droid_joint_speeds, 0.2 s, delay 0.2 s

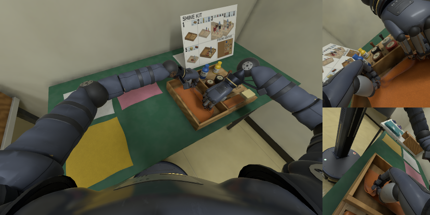R joints 46 61 -50 101 109 -88 -81, 419 -269 38, -1 2 -100, -40 92 2, 0, tips 9 53 118, 21 53 124, 3 61 126, -13 52 122, -28 53 109. L joints 70 2 -83 70 68 -37 1, 567 -203 38, 10 -23 -97, -39 89 -25, 0, tips 16 -45 122, 20 -58 126, 4 -56 125, -12 -51 122, -27 -54 109. Torso joints 628. Base. Head -3 57. Camera 120 -4 525, 54 -3 -84, -5 -100 0

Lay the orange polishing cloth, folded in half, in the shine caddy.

[-0.02, 0.00, 0.00, -0.03, -0.01, 0.01, -0.03, 1.00, 0.000, 0.000, 0.000, 0.000, 0.000, 0.000, 0.000, 0.000, 0.000, 0.000, 0.000, 0.000, 0.000, 0.000, 0.000, -0.02, -0.01, 0.00, -0.03, 0.01, 0.02, -0.03, 1.00, 0.000, 0.000, 0.000, 0.000, 0.000, 0.000, 0.000, 0.000, 0.000, 0.000, 0.000, 0.000, 0.000, 0.000, 0.000, 0.000, 0.000, 0.000, 0.00, 0.00, 0.00]
